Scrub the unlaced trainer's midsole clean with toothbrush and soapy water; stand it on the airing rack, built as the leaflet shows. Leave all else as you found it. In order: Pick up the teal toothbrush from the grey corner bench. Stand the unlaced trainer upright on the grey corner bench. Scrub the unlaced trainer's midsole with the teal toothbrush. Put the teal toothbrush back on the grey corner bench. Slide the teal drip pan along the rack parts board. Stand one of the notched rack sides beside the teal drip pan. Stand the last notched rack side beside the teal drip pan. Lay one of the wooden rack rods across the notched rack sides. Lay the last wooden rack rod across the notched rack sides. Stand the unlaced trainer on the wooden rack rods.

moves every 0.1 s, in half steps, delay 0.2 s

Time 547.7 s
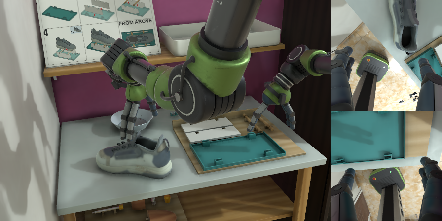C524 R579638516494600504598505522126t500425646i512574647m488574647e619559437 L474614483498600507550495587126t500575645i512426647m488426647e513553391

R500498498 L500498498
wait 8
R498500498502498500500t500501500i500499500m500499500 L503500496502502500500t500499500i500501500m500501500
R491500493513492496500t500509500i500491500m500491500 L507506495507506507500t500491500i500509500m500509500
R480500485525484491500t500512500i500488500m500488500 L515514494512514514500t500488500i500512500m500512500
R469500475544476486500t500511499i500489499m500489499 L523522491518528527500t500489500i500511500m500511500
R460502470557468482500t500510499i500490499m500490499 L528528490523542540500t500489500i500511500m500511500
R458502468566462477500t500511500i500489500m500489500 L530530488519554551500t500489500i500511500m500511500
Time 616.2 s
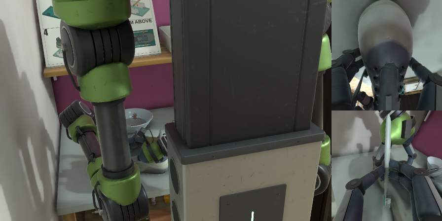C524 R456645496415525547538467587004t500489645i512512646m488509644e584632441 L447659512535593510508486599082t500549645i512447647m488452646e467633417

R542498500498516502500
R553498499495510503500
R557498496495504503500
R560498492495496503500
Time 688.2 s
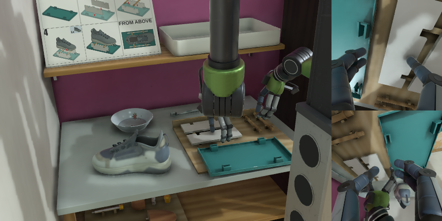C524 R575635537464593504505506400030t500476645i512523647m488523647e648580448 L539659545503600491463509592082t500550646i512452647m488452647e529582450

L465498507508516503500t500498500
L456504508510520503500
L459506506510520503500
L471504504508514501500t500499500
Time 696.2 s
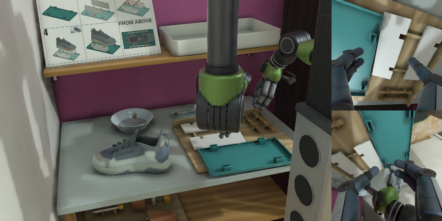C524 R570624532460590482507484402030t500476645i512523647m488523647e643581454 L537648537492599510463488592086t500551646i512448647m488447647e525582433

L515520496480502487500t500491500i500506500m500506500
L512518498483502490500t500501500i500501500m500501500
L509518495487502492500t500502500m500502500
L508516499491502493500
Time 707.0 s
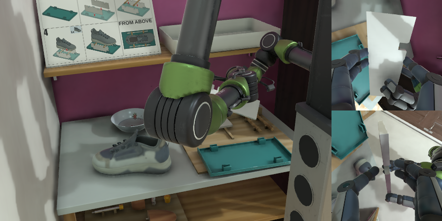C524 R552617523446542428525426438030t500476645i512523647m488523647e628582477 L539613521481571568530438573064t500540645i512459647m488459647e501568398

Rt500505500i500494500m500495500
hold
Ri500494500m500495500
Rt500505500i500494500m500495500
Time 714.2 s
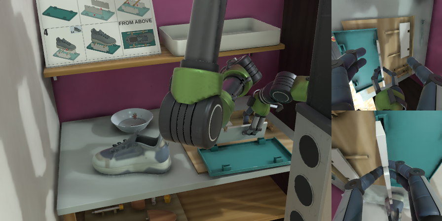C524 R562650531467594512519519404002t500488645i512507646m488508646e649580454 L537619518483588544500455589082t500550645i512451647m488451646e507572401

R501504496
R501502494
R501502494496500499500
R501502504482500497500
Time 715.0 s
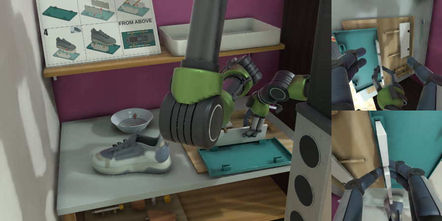C524 R563652531469595505519511402002t500488645i512507646m488508646e646581456 L537619518483588544500455589082t500550645i512451647m488451646e507572401

R505500509
R510498503
R510498501
R506504501500500498500
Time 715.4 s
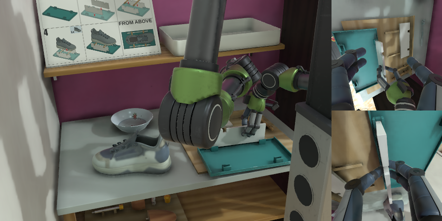C524 R562653533472595484520489403002t500488645i512507646m488508646e638582462 L536619519483588544500455589082t500550645i512451647m488451646e507572401

R500512500501500496500
R498516500
R498516498
R500514498
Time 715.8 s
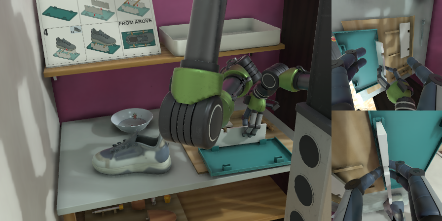C524 R563654534473595484520489403002t500488645i512507646m488508646e638582462 L537619518483588544500455589082t500550645i512451647m488451646e507572401

R500512498
R500508498
hold
hold
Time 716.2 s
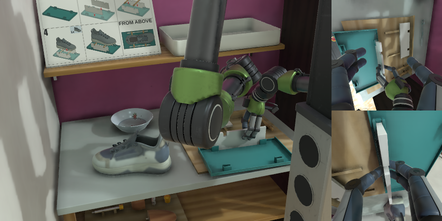C524 R563656534474595484520489403002t500488645i512507646m488508646e637582463 L537619519483588544500455589082t500550645i512451647m488451646e507572401

Rt500515493i500484492m500488494 L496510518497494494500t500498500m500501500
Rt500505498i500494498m500496498 L491524537496486485500t500499500i500501499
Rt500499500i500501500m500501500 L487540565493480477500
R502498500t500498500i500502500m500502500 L482552582492476471500i500501500
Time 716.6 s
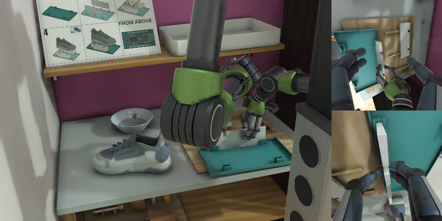C524 R563656534474595484520489403002t500488645i512507646m488508646e637582463 L536620520484589543498456590081t500549645i512451647m488451646e508572402

R502490500t500497500i500503500m500503500 L481558592492478469500
R500478500t500496500i500504500m500504500 L481560592494482469500
R500460500t500488500i500514500m500513500 L484558587492488473500
R502444500502500500500t500492500 L485556581489490476500
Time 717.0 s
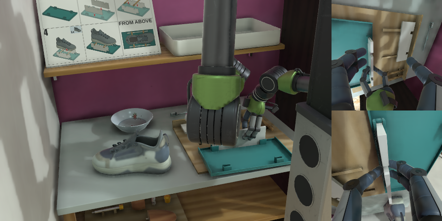C524 R563656534474595484520489403008t500485645i512509647m488510647e637582463 L534627531492592538482461590080t500549645i512452647m488452646e519577411

R507428505507502505500i500509500 L491560581480496485500
R512420514513506510500 L494566584469500494500
R522418533522512515500 L503576593457506506500
R528422548530516518500 L508580598452512513500
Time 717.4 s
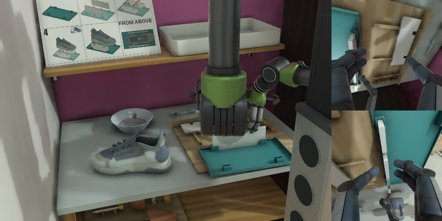C524 R563647535472595486519492402029t500476645i512522647m488522647e639582461 L531639547504595530471472592080t500549645i512452647m488452646e525581426

R529434555532516515500 L510572586458510512500
R523448550527514508500 L509556568469504506500
R514466532518508503500 L507532537482500499500
R506482515 L504514517
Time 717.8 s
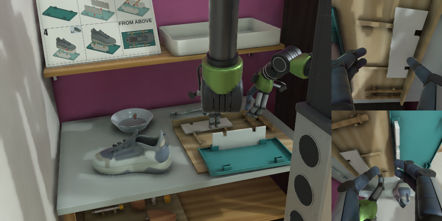C524 R567634543463593504511508401030t500476645i512523647m488523647e643581456 L532652562499600505477495597080t500549645i512452647m488452646e528581455

hold
hold
hold
hold
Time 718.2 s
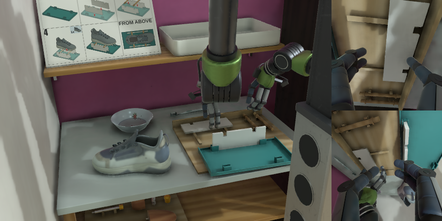C524 R568631546463592510509514401030t500476645i512523647m488523647e643581455 L533655566500600499476501597080t500549645i512452647m488452646e529579465

L498502500496500499500
L496508501494500499500
L496514501494498499500
L498520500
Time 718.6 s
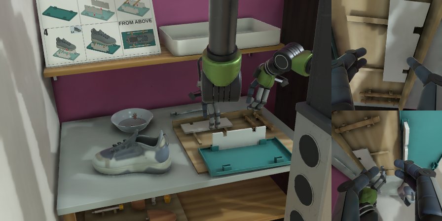C524 R568631546463592510509514401030t500476645i512523647m488523647e643581455 L533656566500600499476501597080t500549645i512452647m488452646e529579465

L500524498498500500500
L500524498
L500518498
L501512496
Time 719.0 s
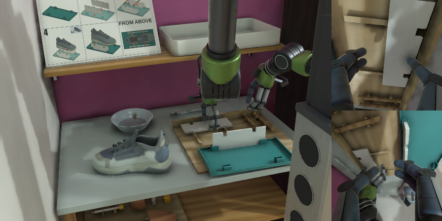C524 R568631546463592510509514401030t500476645i512523647m488523647e643581455 L532659566501600496476504597080t500549645i512452647m488452646e529578468

L501510492
L502510488
L503510482t500500501
L503508476
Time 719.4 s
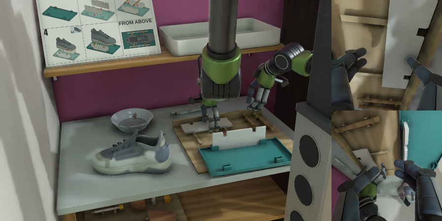C524 R568631546463592510509514401030t500476645i512523647m488523647e643581455 L532661566501600497476503597080t500549645i512452647m488452646e529578469

L506508471
L507508467t500496501
L507508467t500494501
L506508471t500493501
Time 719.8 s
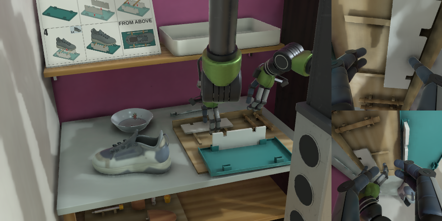C524 R568631546463592510509514401030t500476645i512523647m488523647e643581455 L533661563500600498476502597085t500554645i512452647m488452646e529579466

L505508477t500492501
L503506482t500492501
L502502486t500492501
L502496488
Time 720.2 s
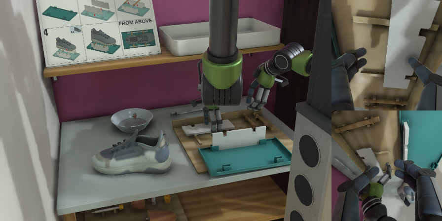C524 R568631546463592510509514401030t500476645i512523647m488523647e643581455 L534661560500600498476502597083t500552645i512452647m488452646e529580462

L501490492t500493500
L498486498
L491486507t500499500
L482492512502500500500t500504500
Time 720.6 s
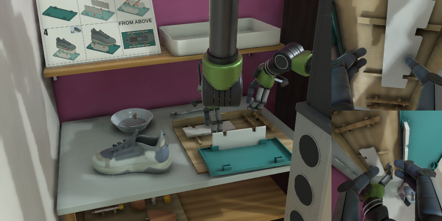C524 R568631546463592510509514401030t500476645i512523647m488523647e643581455 L534660559501600496476504597076t500545646i512452647m488452646e529580461

L471498518504500501500t500505500
L465500521506500501500
L465500521
L471500518504500501500
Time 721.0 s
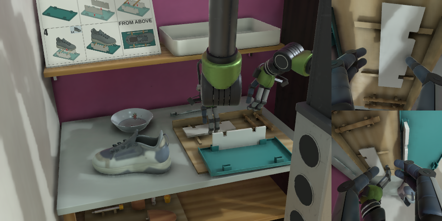C524 R568631546463592510509514401030t500476645i512523647m488523647e643581455 L531659561501600497476503597079t500548646i512452647m488452646e529580462

L482500512
hold
hold
hold
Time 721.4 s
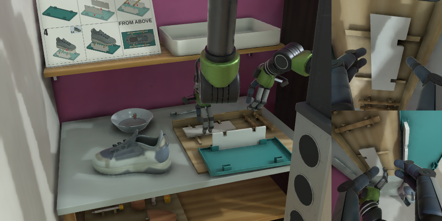C524 R568631546463592510509514401030t500476645i512523647m488523647e643581455 L526659564500600499476501597080t500549646i512452647m488452646e528579464

L501504496
L503512494
L503518494
L503520494
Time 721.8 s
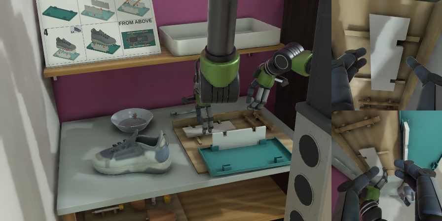C524 R568631546463592510509514401030t500476645i512523647m488523647e643581455 L526659564500600499476501597080t500549646i512452647m488452646e528579464

L501518496
L500516498
hold
hold
